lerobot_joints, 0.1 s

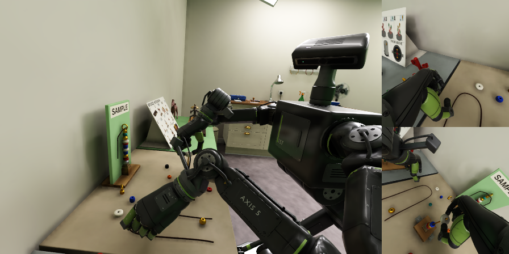R joints 80 15 -65 108 51 -100 63, 465 27 152, 0 0 -100, 96 27 0, 12, tips 17 28 106, 17 65 108, 7 45 62, -10 43 56, -22 42 51. L joints 50 46 -45 110 30 -83 96, 575 229 68, 34 -37 -87, -75 -67 0, 18, tips 17 -24 107, 17 -71 108, 6 -44 75, -10 -40 66, -21 -39 59. Torso joints 297. Base. Camera 494 584 408, -5 -96 -26, -100 4 6
{"right_j1.pos": 79.7, "right_j2.pos": 15.2, "right_j3.pos": -64.6, "right_j4.pos": 108.2, "right_j5.pos": 51.1, "right_j6.pos": -100.2, "right_j7.pos": 63.2, "right_grip.pos": 12, "right_thumb_x.pos": 16.6, "right_thumb_y.pos": 28.0, "right_thumb_z.pos": 106.5, "right_index_x.pos": 17.5, "right_index_y.pos": 64.8, "right_index_z.pos": 108.0, "right_middle_x.pos": 6.7, "right_middle_y.pos": 44.8, "right_middle_z.pos": 62.5, "right_ring_x.pos": -10.4, "right_ring_y.pos": 42.8, "right_ring_z.pos": 55.6, "right_little_x.pos": -22.3, "right_little_y.pos": 41.5, "right_little_z.pos": 50.7, "left_j1.pos": 49.7, "left_j2.pos": 45.8, "left_j3.pos": -45.1, "left_j4.pos": 109.6, "left_j5.pos": 29.8, "left_j6.pos": -82.6, "left_j7.pos": 96.2, "left_grip.pos": 19, "left_thumb_x.pos": 16.8, "left_thumb_y.pos": -23.7, "left_thumb_z.pos": 106.6, "left_index_x.pos": 17.1, "left_index_y.pos": -70.7, "left_index_z.pos": 107.6, "left_middle_x.pos": 6.5, "left_middle_y.pos": -43.5, "left_middle_z.pos": 74.6, "left_ring_x.pos": -9.8, "left_ring_y.pos": -40.3, "left_ring_z.pos": 66.2, "left_little_x.pos": -21.3, "left_little_y.pos": -39.1, "left_little_z.pos": 59.4, "t1.pos": 296.6, "forward.pos": 0.0, "left.pos": 0.0, "turn_left.pos": 0.0}

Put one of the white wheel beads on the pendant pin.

{"right_j1.pos": 79.4, "right_j2.pos": 15.4, "right_j3.pos": -64.8, "right_j4.pos": 108.4, "right_j5.pos": 50.8, "right_j6.pos": -100.1, "right_j7.pos": 63.2, "right_grip.pos": 0, "right_thumb_x.pos": 16.7, "right_thumb_y.pos": 32.0, "right_thumb_z.pos": 104.2, "right_index_x.pos": 18.6, "right_index_y.pos": 56.8, "right_index_z.pos": 104.0, "right_middle_x.pos": 6.7, "right_middle_y.pos": 44.8, "right_middle_z.pos": 62.4, "right_ring_x.pos": -10.7, "right_ring_y.pos": 42.3, "right_ring_z.pos": 56.1, "right_little_x.pos": -22.0, "right_little_y.pos": 41.5, "right_little_z.pos": 50.5, "left_j1.pos": 49.7, "left_j2.pos": 45.8, "left_j3.pos": -45.1, "left_j4.pos": 109.6, "left_j5.pos": 29.8, "left_j6.pos": -82.6, "left_j7.pos": 96.2, "left_grip.pos": 20, "left_thumb_x.pos": 17.5, "left_thumb_y.pos": -22.9, "left_thumb_z.pos": 106.8, "left_index_x.pos": 17.1, "left_index_y.pos": -71.0, "left_index_z.pos": 108.0, "left_middle_x.pos": 6.4, "left_middle_y.pos": -43.7, "left_middle_z.pos": 74.4, "left_ring_x.pos": -10.7, "left_ring_y.pos": -40.5, "left_ring_z.pos": 66.0, "left_little_x.pos": -20.6, "left_little_y.pos": -39.1, "left_little_z.pos": 59.9, "t1.pos": 296.6, "forward.pos": 0.0, "left.pos": 0.1, "turn_left.pos": 0.0}
